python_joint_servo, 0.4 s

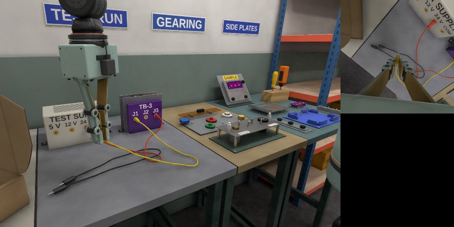R joints 32 52 95 1 34 21, 736 -431 111, -1 1 -100, -80 -60 0, 11. Torso joints 225. Base. Camera 841 133 355, -48 -82 -31, -86 50 1
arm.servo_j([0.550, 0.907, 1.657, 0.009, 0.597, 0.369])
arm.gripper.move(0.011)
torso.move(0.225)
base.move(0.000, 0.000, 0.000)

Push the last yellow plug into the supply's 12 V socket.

arm.servo_j([0.595, 0.992, 1.454, -0.003, 0.700, 0.814])
arm.gripper.move(0.000)
